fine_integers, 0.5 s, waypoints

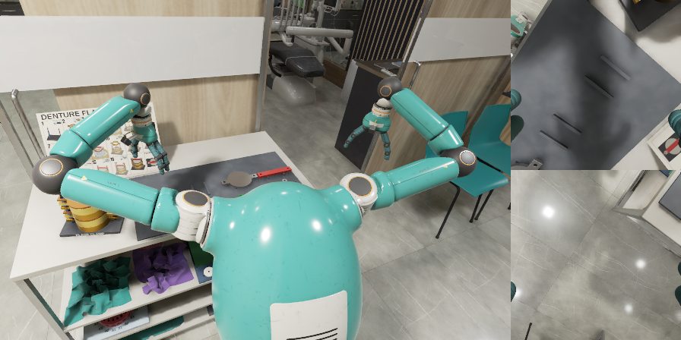R 324 -412 262, 0 0 -100, 67 74 0, 126, tips 0 -75 146, 12 74 147, -12 74 147. L 397 362 221, 0 0 -100, 69 73 1, 119, tips 0 69 145, 12 -68 147, -12 -68 147. Base. Camera -429 226 810, 76 -22 -61, -22 -97 8
32401,-41182,26183,11276,29299,-48,12610,0,-7490,14558,1151,7364,14673,-1152,7365,14673,39659,36249,22127,11592,29193,88,11909,0,6861,14547,1152,-6752,14656,-1151,-6764,14678,0,0,0

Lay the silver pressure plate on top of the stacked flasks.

32382,-41189,26180,11275,29300,-33,12610,0,-7487,14559,1151,7360,14675,-1152,7360,14675,43806,18150,14683,10270,29700,-18,11834,0,6822,14554,1152,-6748,14662,-1152,-6758,14684,-3,-15,-3
